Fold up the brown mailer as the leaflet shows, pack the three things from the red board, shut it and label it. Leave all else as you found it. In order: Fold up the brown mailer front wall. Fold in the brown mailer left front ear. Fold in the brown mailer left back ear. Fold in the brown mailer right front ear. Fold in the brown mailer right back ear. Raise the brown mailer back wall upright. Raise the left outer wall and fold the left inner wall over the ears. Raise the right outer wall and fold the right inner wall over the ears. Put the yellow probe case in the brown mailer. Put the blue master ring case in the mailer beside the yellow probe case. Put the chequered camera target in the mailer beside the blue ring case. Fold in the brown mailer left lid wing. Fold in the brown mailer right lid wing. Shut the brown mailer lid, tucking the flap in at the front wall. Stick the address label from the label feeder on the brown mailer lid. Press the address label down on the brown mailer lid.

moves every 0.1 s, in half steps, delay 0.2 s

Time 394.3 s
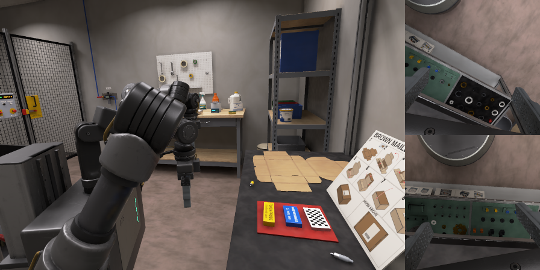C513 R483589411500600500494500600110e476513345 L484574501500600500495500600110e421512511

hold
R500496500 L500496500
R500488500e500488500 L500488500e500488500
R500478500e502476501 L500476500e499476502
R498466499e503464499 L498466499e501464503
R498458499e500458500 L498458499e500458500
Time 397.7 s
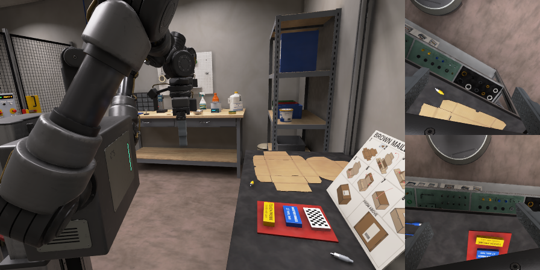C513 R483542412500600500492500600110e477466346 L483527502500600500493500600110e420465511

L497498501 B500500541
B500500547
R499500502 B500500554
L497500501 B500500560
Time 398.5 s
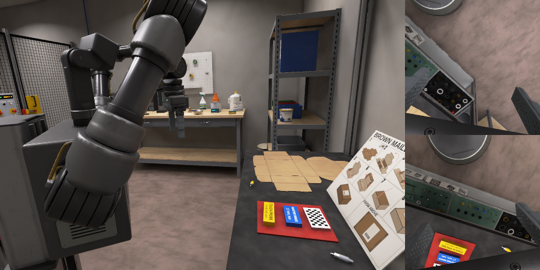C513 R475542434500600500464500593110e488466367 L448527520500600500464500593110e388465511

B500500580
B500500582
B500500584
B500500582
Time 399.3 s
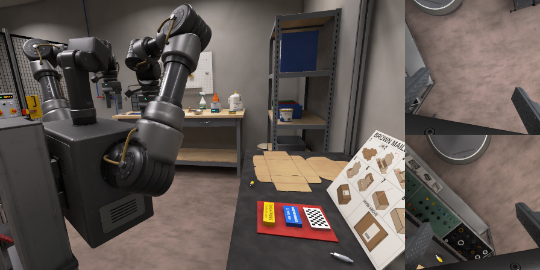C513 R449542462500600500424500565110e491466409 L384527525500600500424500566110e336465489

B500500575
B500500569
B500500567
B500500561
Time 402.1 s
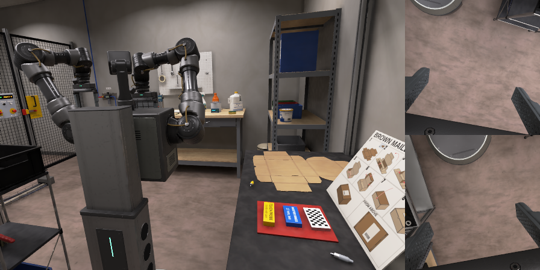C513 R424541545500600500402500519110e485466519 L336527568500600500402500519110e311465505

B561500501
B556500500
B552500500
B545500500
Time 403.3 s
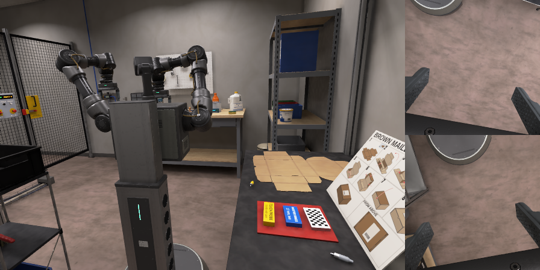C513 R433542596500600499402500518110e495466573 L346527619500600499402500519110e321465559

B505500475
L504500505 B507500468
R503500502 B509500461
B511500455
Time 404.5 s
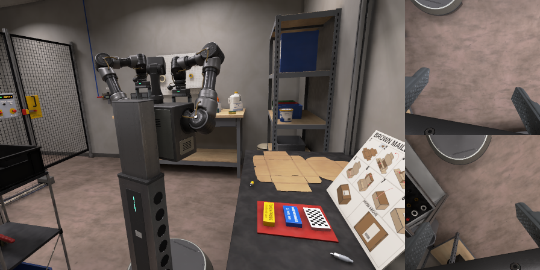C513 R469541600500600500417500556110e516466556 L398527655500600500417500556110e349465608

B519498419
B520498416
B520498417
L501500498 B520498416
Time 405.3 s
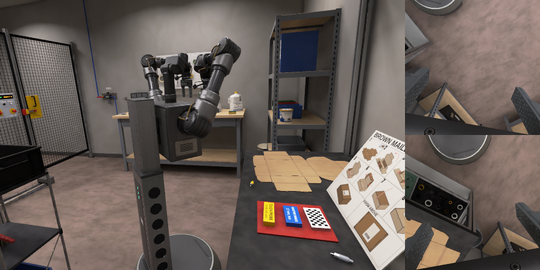C513 R512541586500600500454500589110e532466525 L476527668500600500454500589110e410465650

B518498423
B517499428
B517499431
B516499434
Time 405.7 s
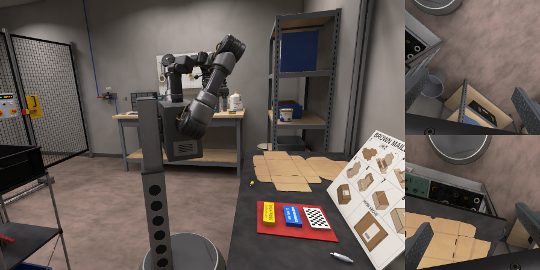C513 R528542572500600500476500597110e533466508 L513527661499600500477500597110e445465659

B514499438
B513499444
B512499450
B510499456
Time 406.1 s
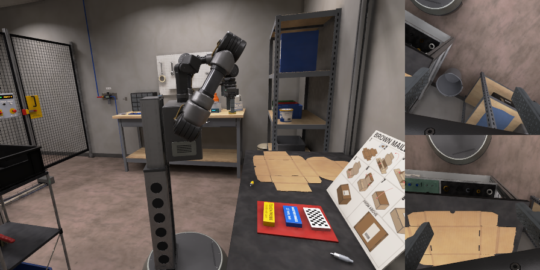C513 R539542558500600500495500600110e532466494 L542527648499600500496500600110e475465659

R499500502 L496500502 B508499462
B507499469
B506499474
R499498502 B504499481
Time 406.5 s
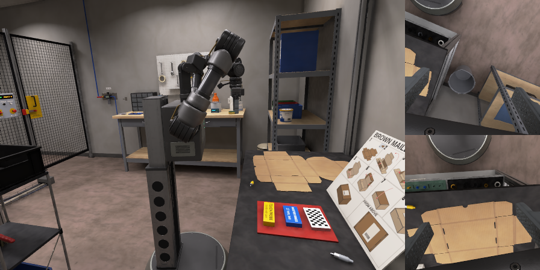C513 R545542548500600500508500600110e529466485 L558527637500600500509500600110e495465656

B503499489
L497498501
hold
hold
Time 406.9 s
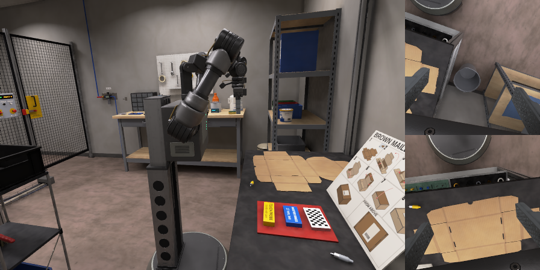C513 R547541544500600500513500599110e527466481 L564527632500600500513500599110e504465654

R497500501 L499500502
hold
hold
hold
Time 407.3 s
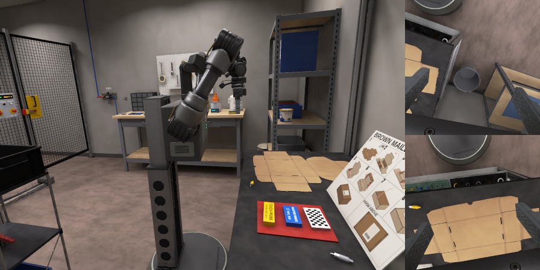C513 R546541544500600500513500599110e527466481 L564527633500600500513500599110e504465654

R500500500
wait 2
B500500500
L499500502
L498498506498500499500
L499498512496502495500
L499498516496504492500
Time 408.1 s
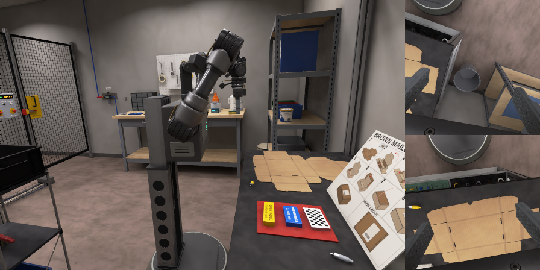C513 R546541544500600500513500599110e527466481 L564527633500600500513500599110e504465654

L499498523494504491500
L498498528491506489500
L498498532490506486500e465526539
L497500537489508483500e461530541
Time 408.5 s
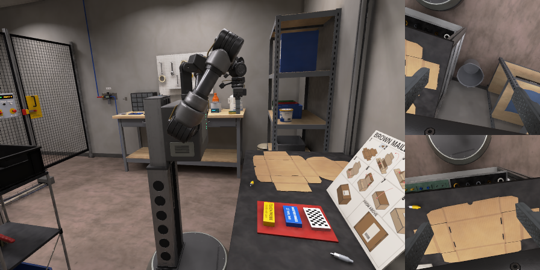C513 R546541544500600500513500599110e527466481 L564526637505600495516504599110e500467659

L499502538488510482500e459538547
L501506539486512481500e462548554
L503510543486512478500e462558557
L507514540487514477500e464566558
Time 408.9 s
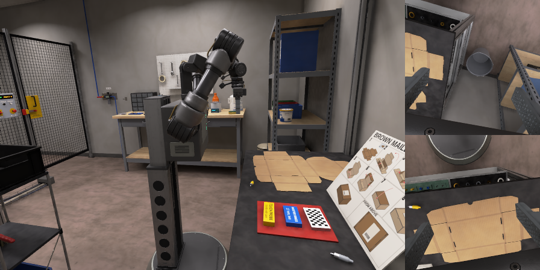C513 R546541544500600500513500599110e527466481 L564526645517598486523510597110e493474668

L509516537486516474500e469572558
L512520532487518472500e475582560
L519524525487522470500e483590558
L527524518487524470500
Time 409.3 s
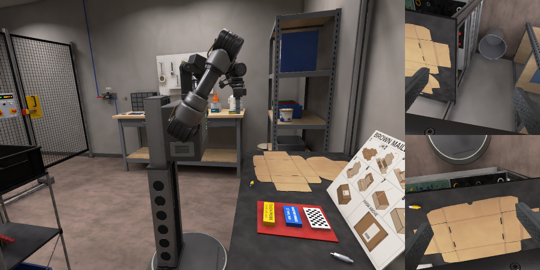C513 R546541544500600500513500599110e527466481 L565530653531591472536516592110e485488681

L535524509488524468500
L544524498490526465500
L550520485493528464500
L557514473494530462500e545594530
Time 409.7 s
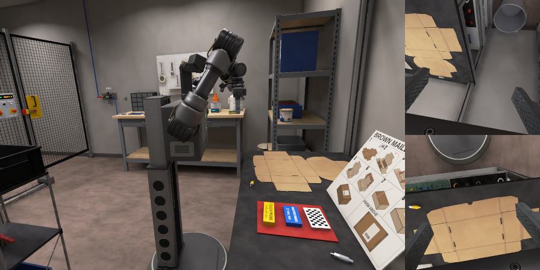C513 R546541545500600500513500599110e527466481 L572535657545578456556514582110e484508693

L561510459495532461500e562592522
L565508445497534462500e577586515
L568510430498534467500e589572506
L566520414498536477500
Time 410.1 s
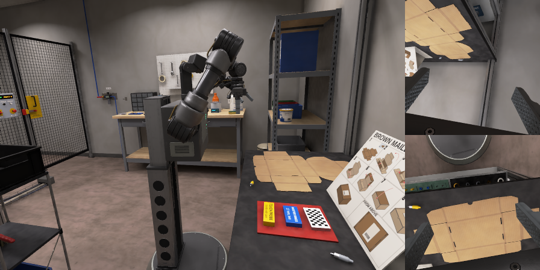C513 R546541545500600500513500599110e527466481 L584538650553561441575499566110e494529699

L561534401502536487500e606544484
Re503500499 L551552397502534497500e602526476
L540558399506532506500e595510472
L528564403509528511500e590500469
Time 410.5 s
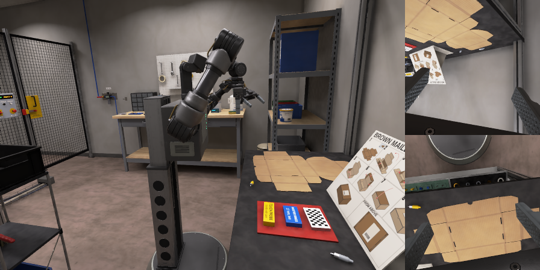C513 R546541545500600500513500599110e527466481 L597544631544554428589487544110e515542698

L518562408514528512500e584488467
L509562415518528512500e580478462
L506560422522526510500e579472454
L502556432525524509500e570464455
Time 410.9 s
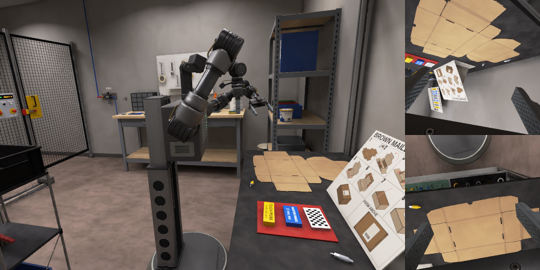C513 R546541545500600500513500599110e527466481 L602557611523562425597492522110e535542691

L500552442526522508500e563456453
L497548455528520504500e555450450
L497544469531520504500e548444450
L498538482531516504500e540442450
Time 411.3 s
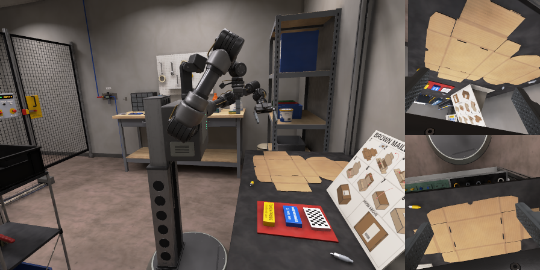C513 R546541544500600500513500599110e527466481 L603569597506576435600495503110e550534681

L498532492532514502500e532440452
L501528503532512499500e524440453
L501522513532510499500e518442454
L504516519532508499500e514442457
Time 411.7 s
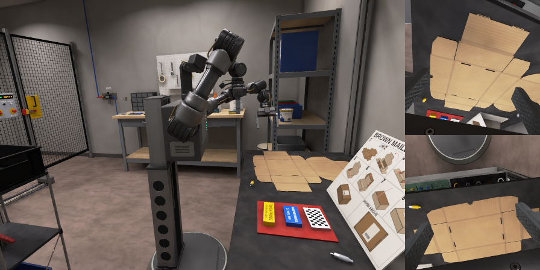C513 R546542544500600500513500599110e527466481 L602577594498589454600498490110e559522670

L505512525530506498500e509444458
L506506530528504497500e504448462
L507502533526502498500e500454467
L507498533523502498500e499456468
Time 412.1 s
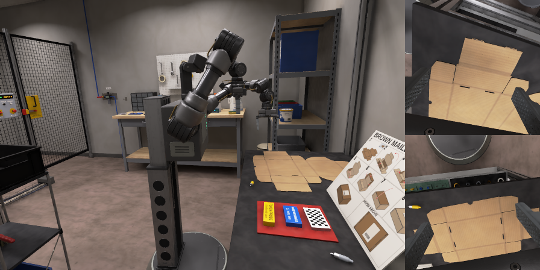C513 R546542544500600500513500599110e527466481 L603581598497597475599500485110e562510661

L508496532521500497500e497462472
L507494529518500498500e495466475
L505494525516500498500e494472479
L503492521512500496500e496478485
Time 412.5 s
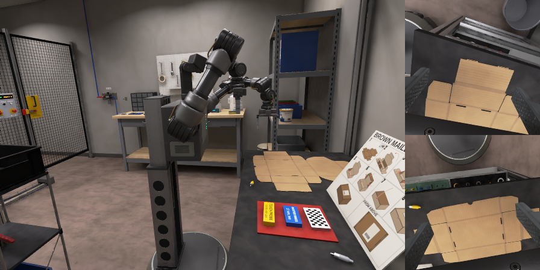C513 R546541544500600500513500599110e527466481 L605581605498600491599500484110e562501654

L502494516509500497500e495484489
L501496510506500499500e498490492
L501498506
L501498503502500501500
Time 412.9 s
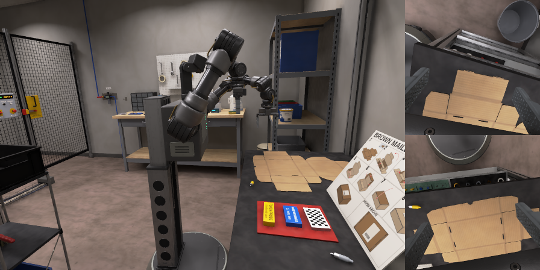C513 R546541544500600500513500599110e527466481 L606579609500600499599500484110e561496651

hold
hold
R512518472506536506483 L498500499500500500489
R526536446512572511465 L500500500500500500478
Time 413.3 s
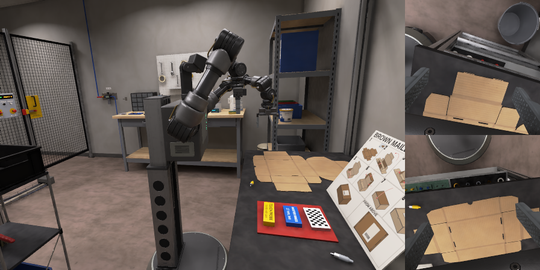C513 R546541544500600500513500599110e527466481 L606579610500600500599500484110e561496650

R536544431514586512500
R536544428513586513467 L503500495500500500473
R533542433513586513500
R531542439513588513489e527558401 L496498502501500498490
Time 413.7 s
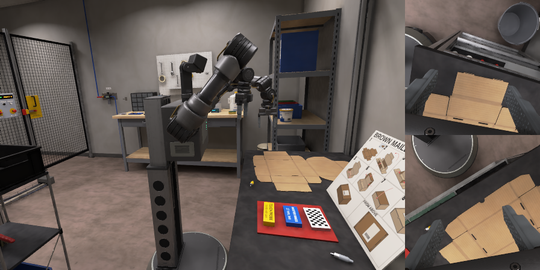C513 R552549533495599509558496581070e537473467 L606579610500600500599500484082e561496650

R533542447511586517500e519556414
R536542452510584521500 L501500498500500500489
R539542459509586523500 L501500498
R538540465508586524500 L500500500500500500489
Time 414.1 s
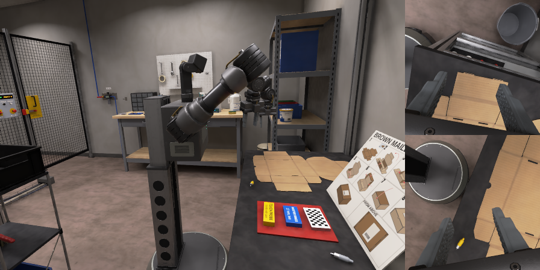C513 R558558521493597522595500530052e543486447 L606579610500600500599500484060e561496650

R536540471507582526500
R537540474508582527500 L499500502500500500489
R540540476508584527500e506552458 L500500500
R540540479507584529500 L501500498500500500489
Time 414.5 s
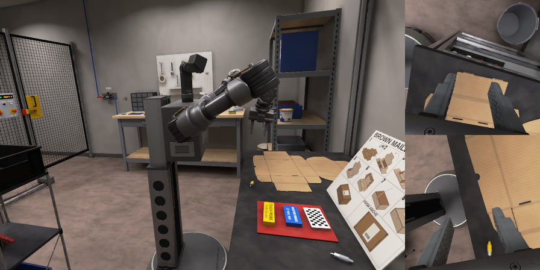C513 R567567514492594532593518469052e547499434 L606579610500600500599500484038e561496650

R541540489506582530500
R542540502507580533500 L499500502500500500489
R544540510506582535500 L499500502
R543540514505580537500 L500500500500500500490
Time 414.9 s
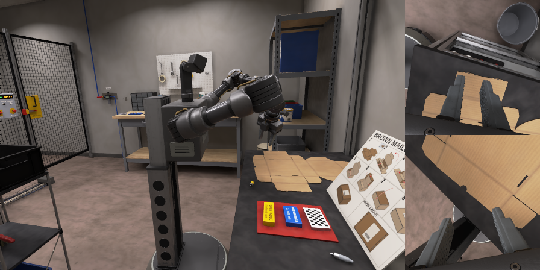C513 R575576510494591542553538424052e548510426 L606579609500600500599500484015e561496650

R544540517506580538500
R546538518507580536500e517544507 L494502494
R547540524506580538500e520544513 L473518468
R549540535506580538500e526544527 L449536440
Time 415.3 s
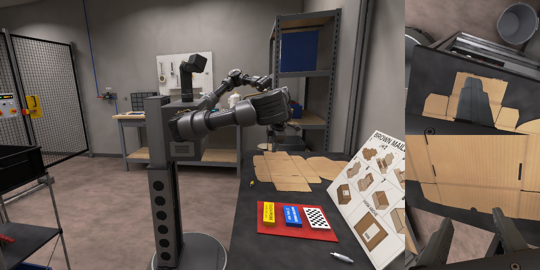C513 R585584513496587549490548413052e553522427 L606579609500600500599500484000e561496650

R551540553507578540500 L437544425
R553538569507578540500 L435544421
R553538579507576540500 L437544422e529508459
R554538581508578542500 L435546421e531508449
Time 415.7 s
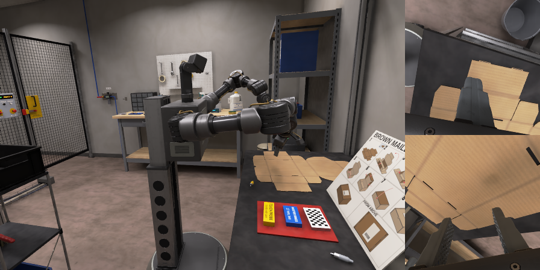C513 R596593522501584554432540439052e558531432 L595586597501600501599499484000e563497648

R556538583508578542500 L433546420e535510439
R553540576507574540500 L435544421e536514431
R540542563505560532500 L435544421e536516421
R529544543506542521500 L435546424e534520412
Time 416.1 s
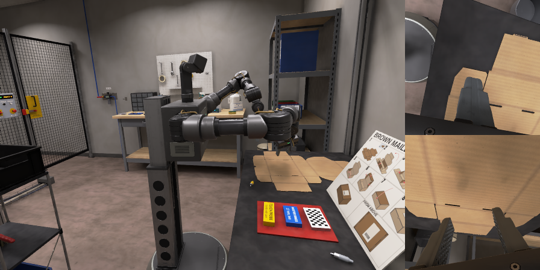C513 R608601539506582556402514489052e566541448 L581596580501600501599499484000e570499637

R514540522503522509500 L440548427e533526411
R504538508 L450550434e530532414
R502536501500502500500 L468552455e526538436
R500534500 L487548477
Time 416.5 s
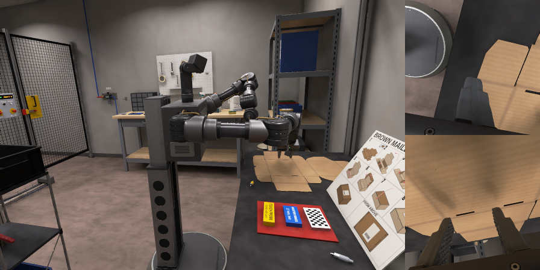C513 R613610547509582557401500516052e569550458 L568606565501600501599500484000e577504618

R501522503 L496530492
L498510499
hold
L502500501
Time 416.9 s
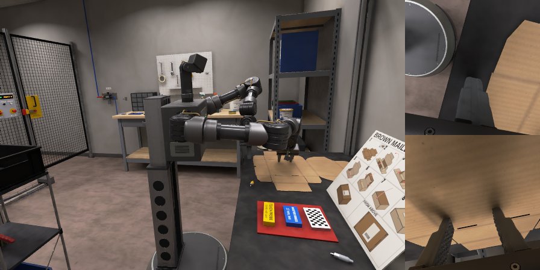C513 R613615547510582557401500516052e569553459 L565614560500600500599500484000e581511608

hold
hold
L502500501
L504500501
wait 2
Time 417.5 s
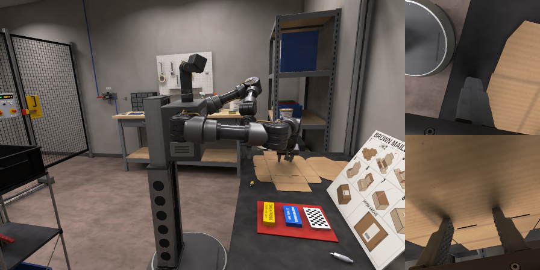C513 R613615547510582557401500516052e569554459 L565614560500600500599500484000e582511608

L500500500
hold
R501510498 L503508499
R504520498 L509520497
R505524496 L518524495
R505526496 L524514497
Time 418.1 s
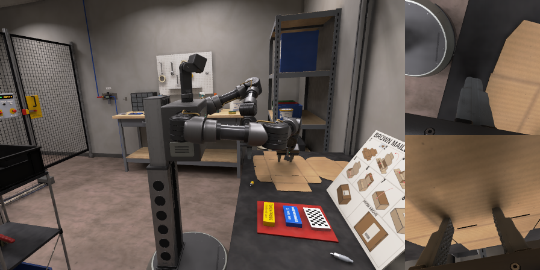C513 R613615547510581557401500516052e569554459 L565615560500600500599500484000e582511608

L524502499
L517494499
L511486498
L511478498
